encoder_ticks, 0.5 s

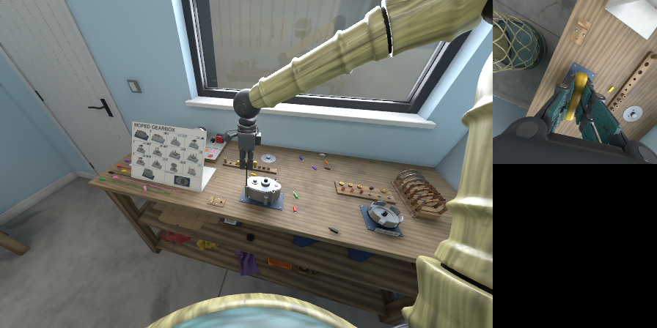R joints 144 24 40 115 -47 -58 155, 639 -76 221, 1 1 -100, 99 -17 1, 14. Torso joints 618. Base. Camera 135 -11 618, 78 -10 -62, -13 -99 0
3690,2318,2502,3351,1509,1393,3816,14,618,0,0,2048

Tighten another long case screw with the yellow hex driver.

3630,2373,2595,3348,1433,1316,3405,0,618,0,0,2048
